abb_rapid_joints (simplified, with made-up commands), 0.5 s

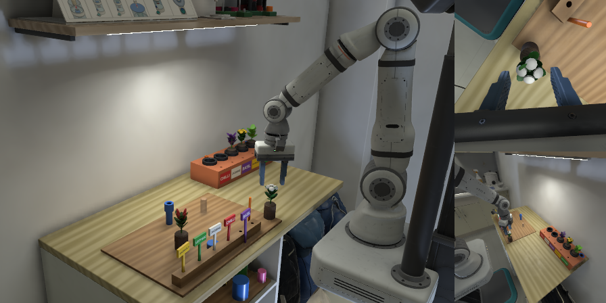R joints -13 -1 137 0 44 59, 365 72 135, 0 0 -100, 72 69 0, 52. Torso joints 488. Base. Camera -215 1119 665, 55 -76 -35, -80 -59 3
MoveAbsJ [-13.2,-1.1,137.3,0.2,43.8,59.2], v10, fine, tool0;
g_MoveTo 51.6;
Set_torso [488.3];
Set_base [0.0,0.0,0.0];

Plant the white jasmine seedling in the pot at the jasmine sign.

MoveAbsJ [-13.2,7.7,141.7,0.3,30.6,59.1], v150, fine, tool0;
g_MoveTo 45.6;
